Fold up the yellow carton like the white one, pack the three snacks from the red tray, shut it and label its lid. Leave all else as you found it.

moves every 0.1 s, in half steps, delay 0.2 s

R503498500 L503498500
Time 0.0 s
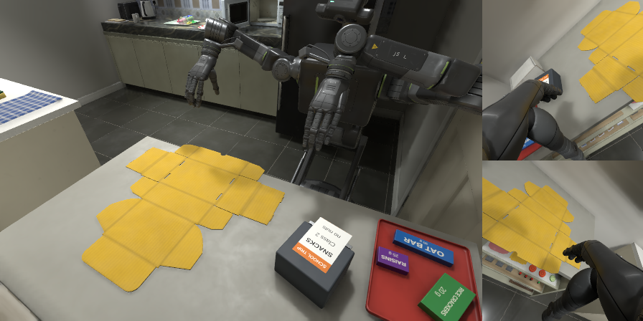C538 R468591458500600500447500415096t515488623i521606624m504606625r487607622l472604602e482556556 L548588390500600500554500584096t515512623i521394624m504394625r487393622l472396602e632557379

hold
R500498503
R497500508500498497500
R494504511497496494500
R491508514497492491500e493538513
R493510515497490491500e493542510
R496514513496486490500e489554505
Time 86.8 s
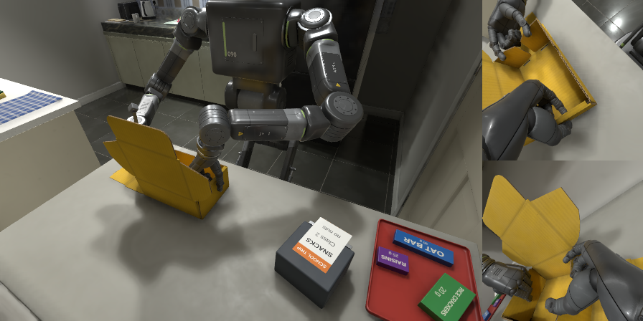C538 R435615395587514452452500413047t516504624i515589624m506544574r490540566l479539559e405603517 L479623376531594484583465457002t516466623i517442623m506457568r490459560l478460555e558575386

Lt501484495i501509497r500499499
L502502500t502483494i502511496m500500499r500500499l501499499
Rt495501499i497499500 Lt502482494i502513496
Lt503481493i503514495m500500499r500500499
Rt495501499 Lt503479492i503516493m500500499l500500499
Lt503477491i503518492m500500499r500499499
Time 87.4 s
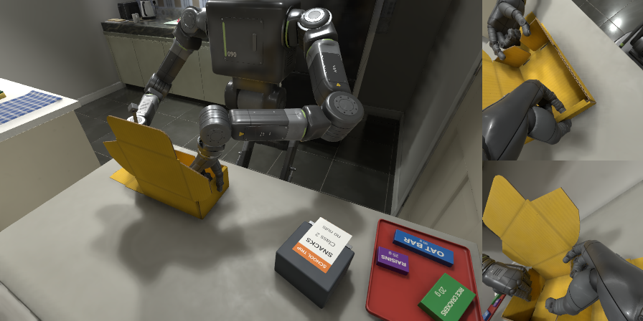C538 R435615395587514452452500413047t516505624i515590624m506544574r490540566l479539559e405603517 L479623376531594484583466457000t515464623i516444623m506456566r490458559l479459553e558575386

R502514502 Lt503476491i503519492m500500499r500499498
Rt495501500 Lt503475490m500500498
Lt504474489i504520491l500499499
Ri497499499 Lt504473488i504521490
L500502500t503477490i503519491m500500499
L502494500504500506500t503481493i503514494r499500499l500500499
Rt495501500 L502484500507500514500t501484494i499512495m500500499
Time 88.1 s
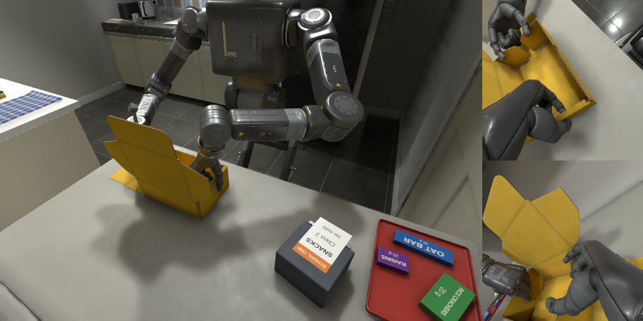C538 R435615395587514452452500413046t516505624i515590624m506544574r490540566l479539559e405603517 L479623376530594484583466457000t516463623i517444624m507455564r490457557l478458551e558575386

L506480498513502523500t498486495i495511495
Rt495502500 L506480496516500531500t499487496i498508497
L508484494518500537500t500487496i500503499
L508488494518500537500t500486496i500501500
L508492494520498537500i500501500
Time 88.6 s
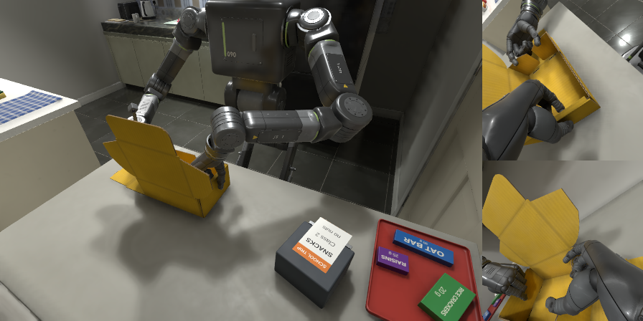C538 R435615395587514452452500413046t516505624i515590624m506544574r490540566l479539559e405603517 L479621377514599493587485454003t517468625i517446623m506453563r489457556l478458551e564577388

L506498494518498535500e539520518
L502510494513498525500
Ri497499500 L500518496
L498520498t500487496
L498528500500500496500
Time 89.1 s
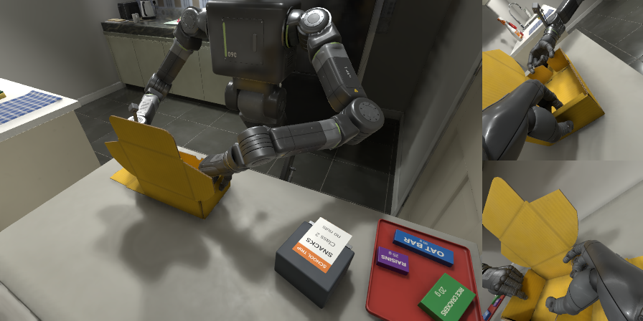C538 R435615395587514452452500413045t516506624i515590624m506544574r490540566l479539559e405603517 L480621376487599506588514454004t517468625i516443624m507454562r489457556l478458551e574582392

Ri498498500 L498534500498500492500t500487496i500503499
L498538500497500488500t499487496i501505498
Rt495499499i498498500 L498540500497500486500
Ri498498500 L498540500497500486500
L498538500497500486500
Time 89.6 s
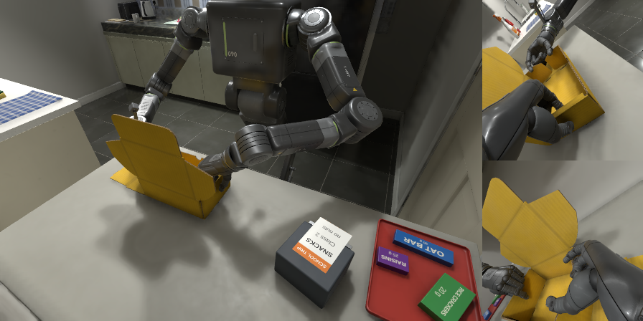C538 R435615396587514452452500412045t516507624i514590624m506544574r490540566l479539559e405603517 L480622376492600502588508454004t517469625i517446623m507454560r489457556l478458551e573582392

L500538500497500486500i500502499
hold
Ri499498500 L502534498502500494500
Rt495499500i499499500
hold
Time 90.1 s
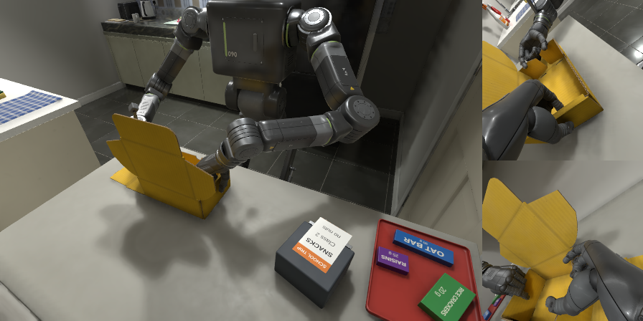C538 R435615396587514452452500412045t517506623i514589624m506544574r490540566l479539559e405603517 L479622376500600497589499454003t517469625i517446623m507455557r489457556l478458551e570580390

L502532500t499490497m500500503
L502524500506500498500t500497499i500501500m500500502
L502514500506500500500t500501500i500499500m500500501
L502506498t500501500i500498500m500500501
L502496498t500501500i500497500
Rt495501500i498501500 L502490498t500501500i500497500
L502482498502500502500t500505500i500493501m500501504r500501502l500501501
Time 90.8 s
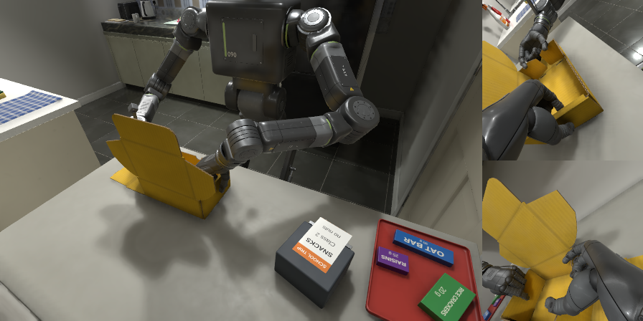C538 R435615396587514452452501413046t517505624i515588625m506544574r490540566l479539559e405603517 L479622376500600499589500454006t517471625i517445623m507455557r489457556l478458551e570580390

Ri497501499 L502462498507500510500t499510499i499485501m500501505r501503503l501503503
L502442498511500521500t499514500i499477501m500501509r500502506l500501504
Rt495501499i497501499 L496440502514500527500t498516500i499472499m499499509r500501504l501501503
L485444509516500531500t499518500i500476499m499500509l501500506
L465446518518500531500t499521499i500485500m500500506r500500502
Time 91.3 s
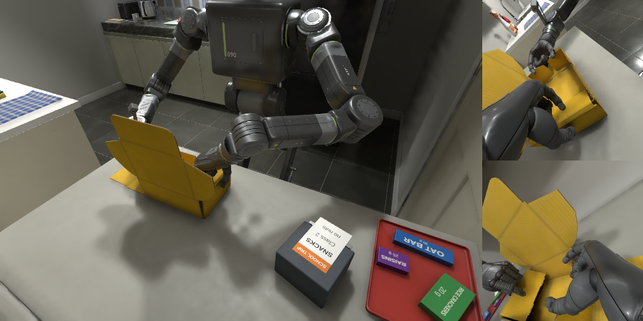C538 R435615395587514452452500413046t517505624i515589624m506544574r490540566l479539559e405603517 L479615376493600504588508454025t516481624i515426625m507457563r490460559l478461553e573579390

L448450527516500529500t500522498i500491501m500500504r500500502
Rt495500500 L450470525513500523500i500492499r500500502e480514505
L465492518507500516500t500507499m500500502r500500502
L484502507504500508500r500500502
Ri497500500 Lt500499501r500500502
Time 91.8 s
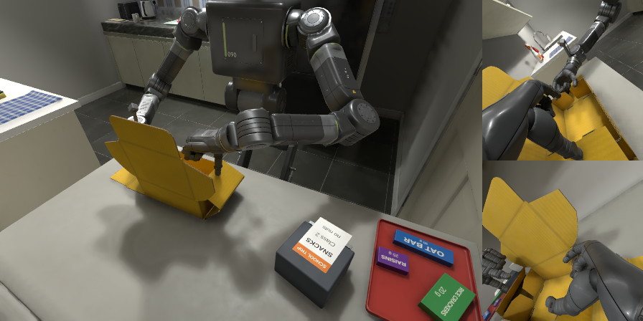C538 R435615395587514452452500413045t517506623i515590624m506544574r490540566l479539559e405603517 L470602381467593517582537457070t515512623i515398625m506456573r490460563l479461559e571583392

hold
hold
hold
Rt496501500i497499500
hold
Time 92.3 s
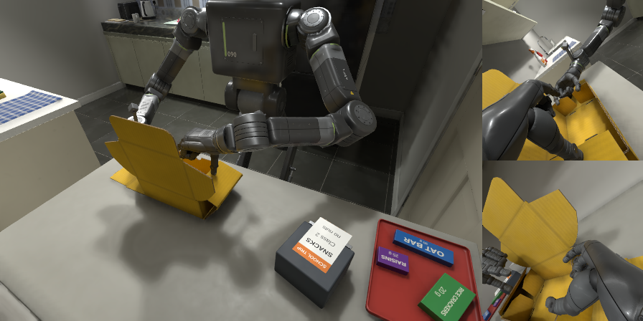C538 R435615395587514452452500413046t517506623i515590624m506544574r490540566l479539559e405603517 L467602382464591519581540457072t515512623i515395623m506456575r490460566l479461559e570584393

L502502500
Rt495501500
Rt495502500 L500500500
hold
hold
Rt495501500i497499499
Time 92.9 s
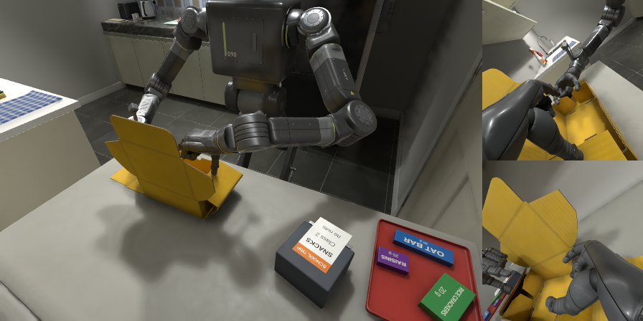C538 R435615395587514452452500413045t517506624i515590625m506544574r490540566l479539559e405603517 L468602383464591519581540457072t515512623i515395623m506456575r490460566l479461559e571584393

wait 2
Rt497501500
hold
Rt495501500
Ri496500500
Rt495500500 Lt500494502i500505502
L500494500t500487502i500514502
L502486498t500483502i500517502
L506482496502500502500t500487500
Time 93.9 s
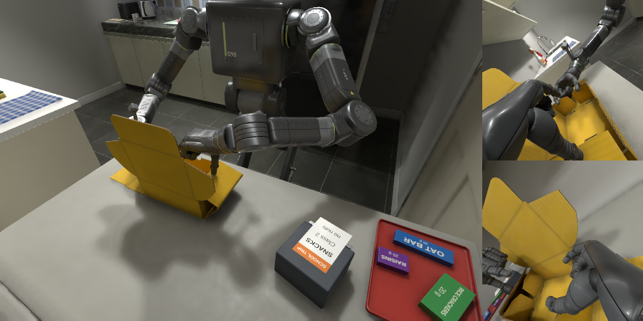C538 R435615395587514452452500412045t517506624i515589624m506544574r490540566l479539559e405603517 L468602383464591519581540457068t515510623i515397624m506456575r490460566l479461559e571584393

L512484493t500490500i500510500
Rt495500499i497500499 L519490491502500502500t500490500i500510500
L525492487502500504500t500496500i500502500
L531496484502500504500t501483498i501514498m500500498r500500498l500500499
Ri497501500 L533498482502498504500t500499500i500503500m500500499r500500501l500501500
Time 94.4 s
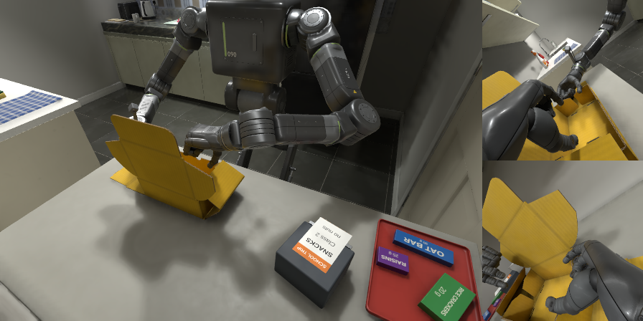C538 R435615395587514452452500413045t517506624i515589624m506544574r490540566l479539559e405603517 L471598381462591520580542458037t515489625i515419626m506456575r490460566l479461559e572583392

L535500482504498506500t500498500m499500500r500500501
Ri498501500 L537500482504500506500m500500501r500500501l500500501
L537500482504500506500
L535500482504500504500
L533500482504500504500
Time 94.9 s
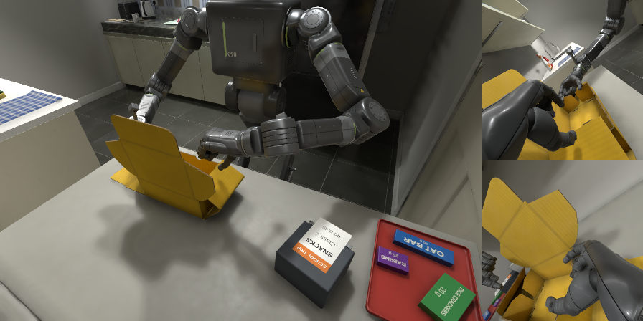C538 R435615395587514452452500413045t517506623i515589624m506544574r490540566l479539559e405603517 L480598377458588521578548460030t515484625i515422626m506456574r490460566l478461560e579583395

L533500482502500504500
L529500486502500504500
L525500487502500504500
Rt495501500 L523498487502500504500
L519498489502500502500e514492503
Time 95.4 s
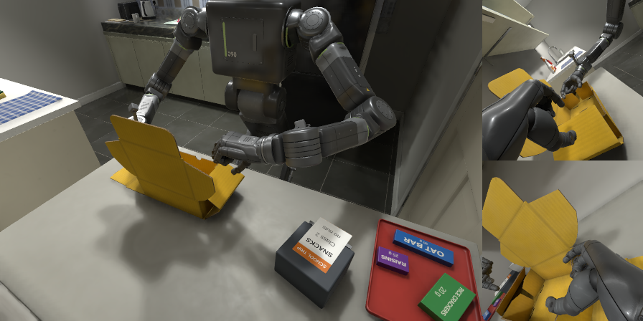C538 R435615395587514452452500413045t517506623i515590624m506544574r490540566l479539559e405603517 L489598373454585523576552461030t515484624i515422626m506456574r490460566l478461560e585583397

Re498498500 L514500493502500502500
L510500493
L506500496
Ri497500499
L500500500
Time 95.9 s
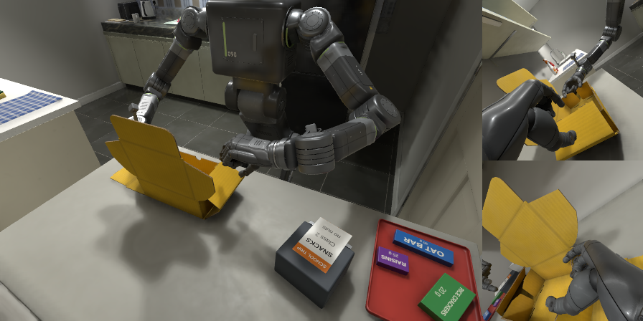C538 R435615395587514452452500413045t517507624i515590624m506544574r490540566l479539559e404602517 L493598370452584524575554462030t515484624i515422626m506456574r490460566l478461560e588583398

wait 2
Ri497500500 L500524498504498504500
L502550498504500506500
L500564500502500504500
L496562502
L492554504
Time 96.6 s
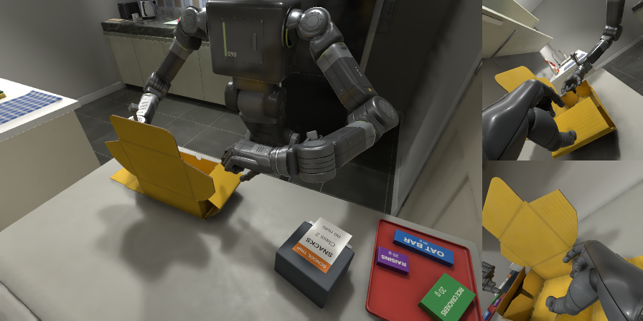C538 R435615395587514452452500413045t517507624i515590624m506544574r490540566l479539559e404602517 L494603370450583526574556463030t515484624i515422626m506456574r490460566l478461560e587585400

L488542505500500500500
L479522509
Ri497499500 L471504512
Rt495500500 L463494516498500496500i500500499e488498493
L461494520496500492500e489492489
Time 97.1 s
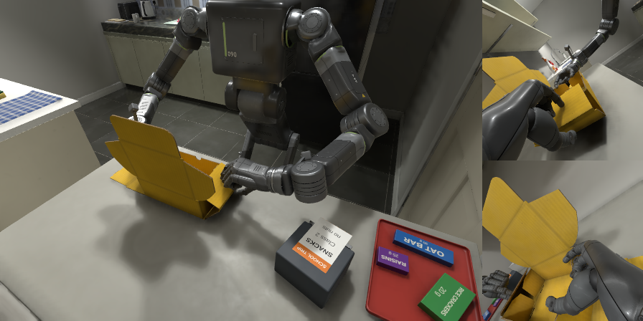C538 R435615395587514452452500413045t517507624i515590624m506544574r490540566l479539559e404602517 L491616371449582526573557463030t515484624i515422626m506456574r490460566l478461560e584590402

L461494520493500486500
L461494520489500479500
L465498518486500471500
L469500514484500467500
L477502511484500469500
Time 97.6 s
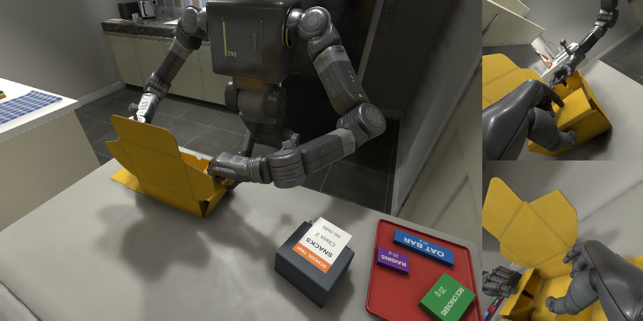C538 R435615395587514452452500413045t517506624i515589624m506544574r490540566l479539559e404602517 L482615376458588522579548460031t515485625i515422625m506456574r490460566l478461560e580588399

L486504507486500473500
Rt495500499i497500499 L494504502491500483500i500500501
L498502500496500494500
hold
Rt495499500 Lt499499500
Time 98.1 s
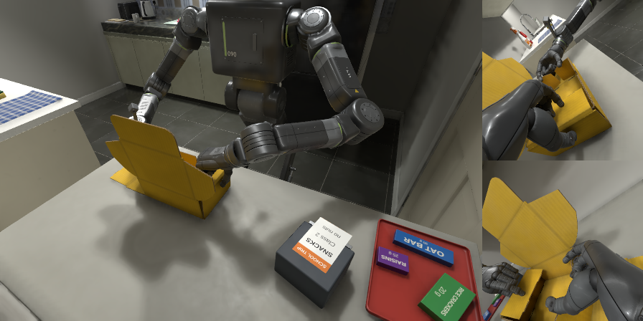C538 R435615395587514452452500413045t517506624i515589624m506544574r490540566l479539559e404602517 L478616378481598510587521456031t515485625i515422625m506456574r490460566l478461560e575583393

L498500500500500498500t500494499i501506499
L498502500496500492500t500492499i500509499m500500498r500500498l501500498
Ri497501500 L496504500491500483500t501492499
L496504502489500479500t500492499i500506499m500500497r500500498l500500498
L496506502489500479500t501491499i501506499r500499498l500500498
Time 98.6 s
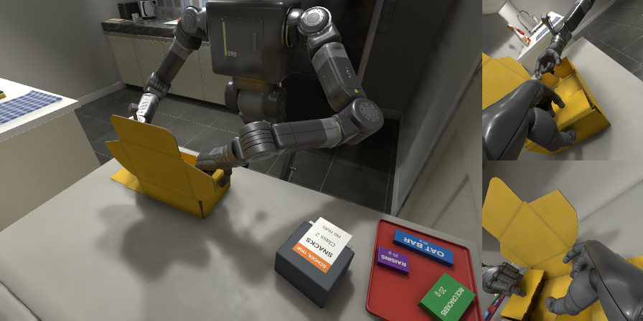C538 R435615395587514452452500413046t517506624i515589624m506544574r490540566l479539559e404602517 L478616378484598508588518456027t515483624i515426625m506456574r490460566l479461560e574582393

L496508502489500479500t501490499i501507499m500500498r500499498
L498508500489500477500t501490499i501507499m500500498r500499498l500499498
L498510502489500477500t500489499i500507499
L496512502489500477500t501488498i501508499r500500498
L498516502489500475500t501487497i501509498m500500499
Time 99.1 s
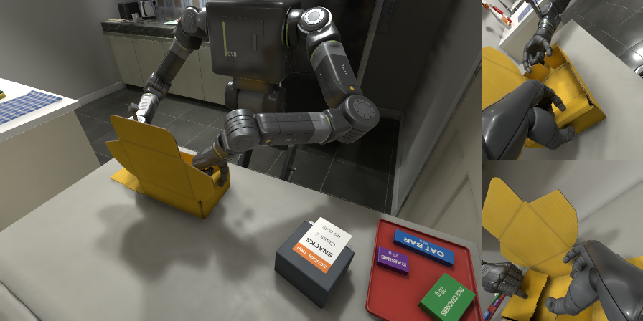C538 R435615395587514452452500413046t517506624i515590624m506544574r490540566l479539559e404602517 L478618378503600498589496455017t516476624i516433624m506456570r490459562l479461556e569579389

L500520500487500475500t501485497i501509498l501500499
L500518500491500481500t501484496i501508498m500500498
L500516500493500486500t501484496i501507498r500499499
L500514500495500490500t501483495i500507498l500500499
Rt495501500 L500514502496502492500t501483495i500506499m500499499r500499499
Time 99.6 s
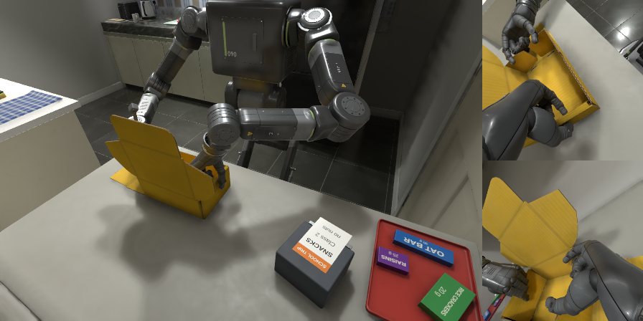C538 R435615395587514452452500413046t517506624i515590624m506544574r490540566l479539559e404602517 L479621377523597488586474457006t516470623i517442623m507457568r490459561l479460555e562576387

Ri497499500 L502512502498502494500t502482494i501506499r500500499
Lt502481493i501506498r500500499l500499499
Ri497499499 L502510500500500498500t502479493i501508497m500500499r500500499
L504510500t502478492i501510496r500499499
Lm500500499r500499499l500500499
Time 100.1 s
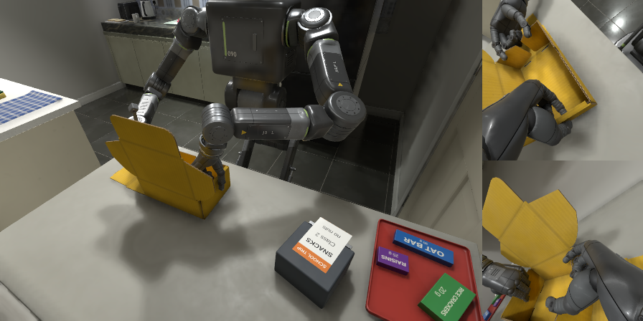C538 R435615396587514452452500413045t517506624i515590624m506544574r490540566l479539559e404602517 L480623377530594484584466458000t516466623i517447622m507456566r490458559l478460554e559575387

L504510498t503477491i502512495m500500499
Rt495500499 L506510498
Ri497500500 Lt504475490i503514495m500500499r499500499
Lt504475489i503516493m500500499r499500498l500499499
Rt495499500
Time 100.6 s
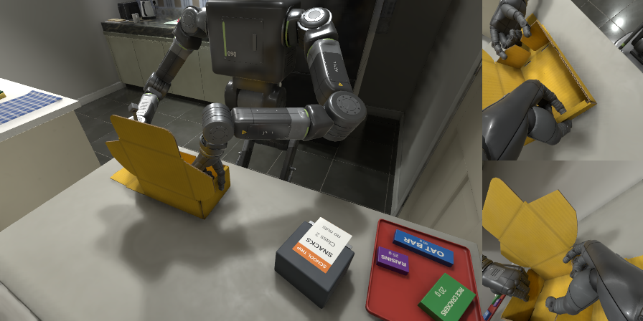C538 R435615396587514452452500413045t517506624i515589624m506544574r490540566l479539559e404602517 L480623376530594484584466458000t516465623i517446622m507456565r490457558l478459553e560575387

Lt503474488i502518491m500499499
hold
hold
L506502498504500504500t503480492i502512496m500500499r500499499l501500499
L506492498509500513500t503483494i501509498
L508486498513500523500t503486495i501507498
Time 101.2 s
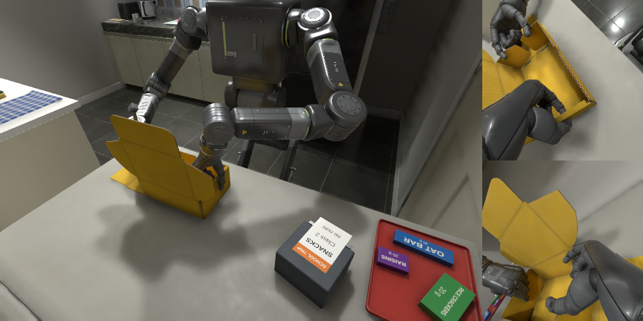C538 R435615396587514452452500413046t517505624i515589624m506544574r490540566l479539559e404602517 L480623376530594484584467458000t516464623i517446622m507455563r489458556l478458552e560575387

Ri497500500 L508484498516500529500t503489496i501507498
L508488496516500533500t503490497i501506498e547510511
L506490494518500535500t503491497i501505498
L508494494518498535500t502488496i501507498
L508500494516498533500i501506498
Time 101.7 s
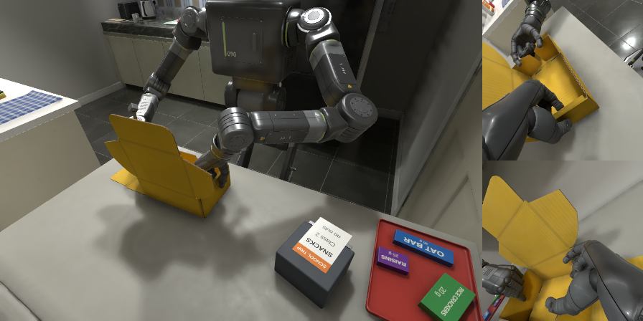C538 R435615395587514452452500413046t517505624i515589624m506544574r490540566l479539559e404602517 L481620377510599495589489455000t517464623i516444624m507454562r490457556l478458551e569577389

L506512496511500523500t501489497
Rt495501499 L502520498507500510500
L500524500502500502500i501506498
L500534500498500496500t501490497
Rt495499500 L500540500499500490500t499491497i501507497
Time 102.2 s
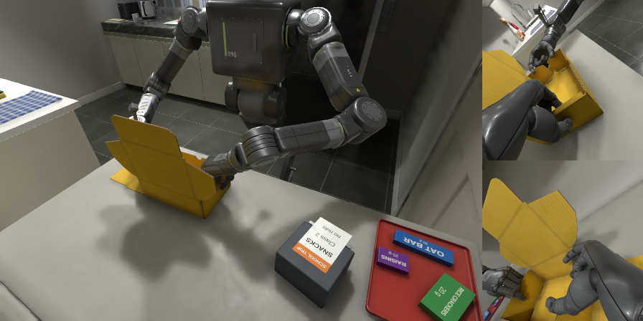C538 R435615396587514452452500413046t517506624i515590624m506544574r490540566l479539559e404602517 L481621376486599506588515455000t517464623i516444624m507454562r490457556l478458551e576582393

L500544500499498486500
L500544500497498486500i501507498
L502544498497500484500
Ri499499500 L502542498497500484500
Ri499499499 L502542498497500484500
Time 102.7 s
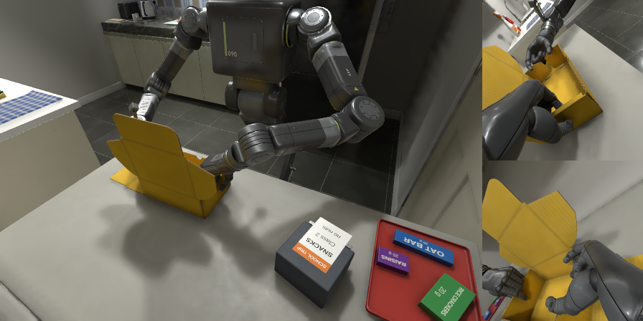C538 R435615396587514452452500412046t517506624i514590624m506544574r490540566l479539559e404602517 L481622376492600502589508455001t517466624i517446623m507454559r490457556l478458551e574581392

hold
hold
hold
Ri498501500 L506526498504500496500t499492498i500504499m500500503
L506516498506500498500t500497499i500501499m500500502
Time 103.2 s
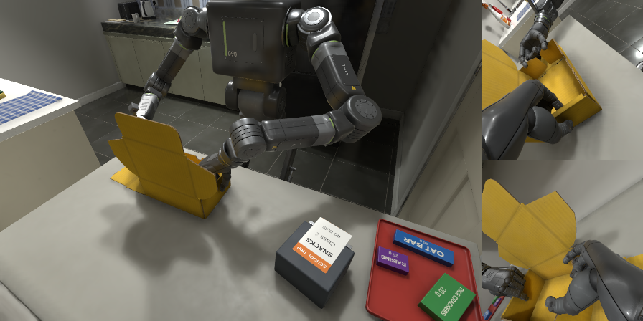C538 R435615396587514452452501413044t517506624i515588624m506544574r490540566l479539559e404602517 L480622376499600497589499455000t517466624i517447624m507455557r490457556l478458551e572580391

Ri498502500 L504508498t500501500i500500499m500500501
L504498498t500501500i500499500
Ri498503500 L504492498t500502500i500498500
L502484498502500502500t500503500i500498500
Ri498503500 L502462498505500510500t500506500i500493500m500502502r500501502l500501501
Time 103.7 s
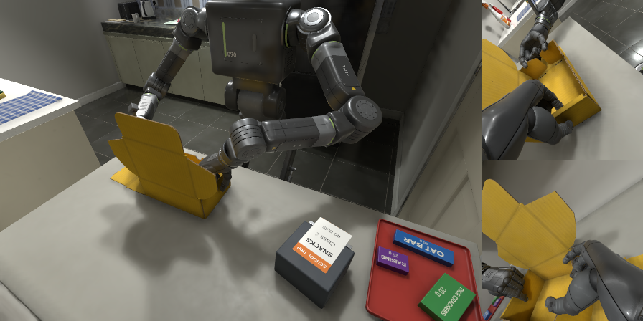C538 R435615396587514452452501413045t517506624i515588624m506544574r490540566l479539559e404602517 L481622376500600500589500455003t517468624i516444624m507455559r490457556l478458551e572580391

L502442500511500521500t499511500i499484501m500502508r501504504l501503503
Ri498503499 L496438502514500529500t499516500i499480501r500501505l500501504
Ri498503499 L484444507516500531500t499518501i499480501m499500510r500501503l500501503
L465448516516500531500t499519500i499482500m499499508r500499505l500501506
Ri498504499 L448450525516500529500t500518500i500482500e484512503
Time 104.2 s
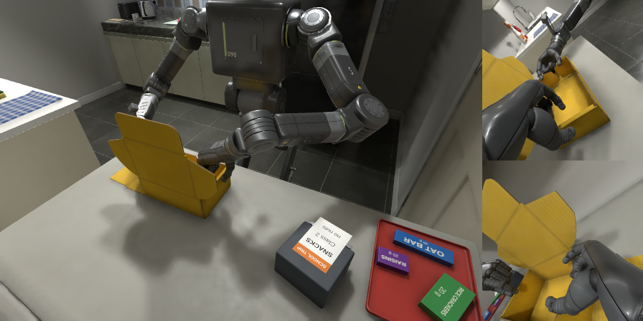C538 R435615396587514452452501413045t517506624i515588624m506544574r490540566l479539559e404602517 L480610377484598508588518455025t516482624i515425625m507457566r490459560l478460554e576579391

L452470523513500523500t500518500i500482500m500499503l501500504
L465492516509500517500t500516499i500484499m500500502r500500502
L484504507i500490498
Lr500501501
L500500498r500501501
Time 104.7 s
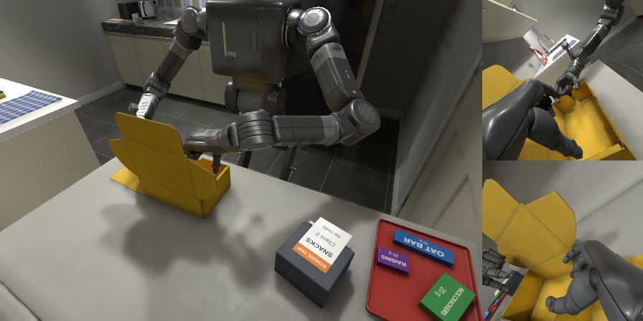C538 R435615396587514452452501412045t517506624i515589624m506544574r490540566l479539559e404602517 L469602383464591518582540459068t515509624i515397624m506456574r490459565l479461559e573583393

hold
hold
hold
hold
Ri498504500
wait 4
Ri498503499 L500508500500498500500
L500518502
L500522502
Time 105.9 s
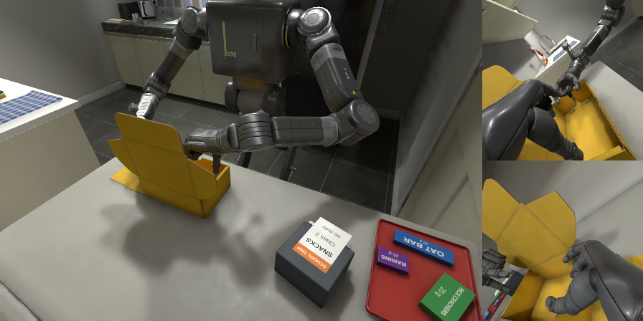C538 R435615396587514452452501413045t517506624i515590625m506544574r490540566l479539559e404602517 L469602383464591518582541459071t515512623i515396624m506457574r490460566l479461560e572584393

Ri498503499 L500522500
L498520498
L498526500
L498534500
Ri497502499 L498540500
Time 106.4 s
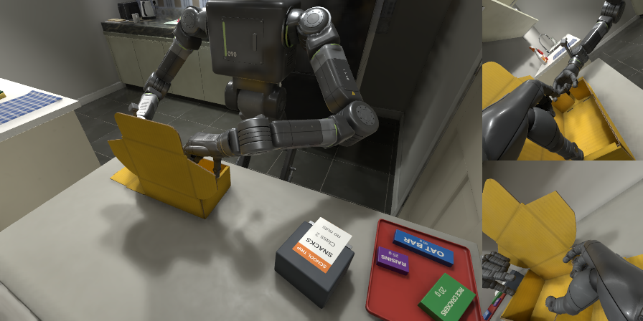C538 R435615396587514452452501413045t517507624i515590624m506544574r490540566l479539559e404602517 L469605383464592517582540459071t516512623i515396624m506457574r490460566l479461560e573585394

Rt494498499 L498542500
Ri497501499 L498542502
Ri498501500 L498542502t498500500
Rt495497499i498501500
hold
